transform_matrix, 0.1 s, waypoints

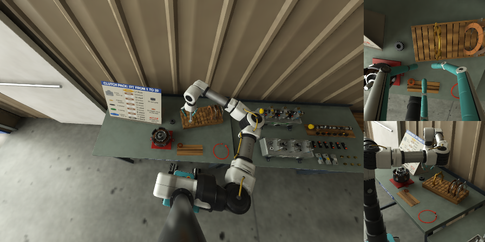R 503 43 207, 0 0 -100, -25 -97 0, 46, tips 0 -27 200, 26 15 200, -27 16 200. Base. Camera 39 8 1121, 42 9 -91, 20 -98 0
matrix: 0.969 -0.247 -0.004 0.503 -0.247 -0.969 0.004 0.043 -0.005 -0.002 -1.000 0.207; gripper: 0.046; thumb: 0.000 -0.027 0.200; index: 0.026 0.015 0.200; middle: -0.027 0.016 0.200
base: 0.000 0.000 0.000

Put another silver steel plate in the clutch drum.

matrix: 0.998 0.057 -0.002 0.581 0.057 -0.998 0.000 -0.056 -0.002 0.000 -1.000 0.226; gripper: 0.022; thumb: 0.000 -0.016 0.200; index: 0.015 0.009 0.200; middle: -0.016 0.010 0.200
